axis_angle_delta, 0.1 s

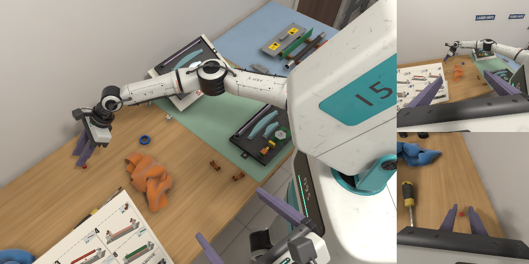R 766 -273 59, 56 28 -78, 45 -89 0, 35. L 307 75 390, 44 -75 -50, -82 -56 13, 128. Base. Camera 362 305 963, 1 -60 -80, -100 1 -2

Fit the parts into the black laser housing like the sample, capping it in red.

right position: 0.1 0.0 -0.2; rotation: -0.51 -0.85 -0.08 0.3
left position: 0.0 0.0 0.0
base: 0.0 0.0 0.0
